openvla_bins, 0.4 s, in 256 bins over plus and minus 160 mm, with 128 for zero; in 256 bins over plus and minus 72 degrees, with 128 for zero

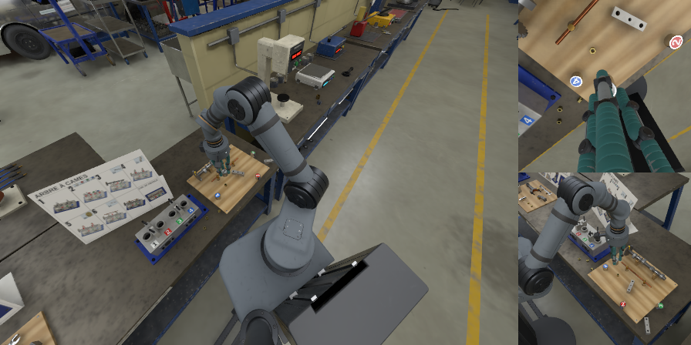R -172 -8 848, 1 57 82, 61 -65 45, 29. Base. Camera 852, 0 -58 -81

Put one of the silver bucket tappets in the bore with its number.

73 164 91 128 128 128 40 128 128 128
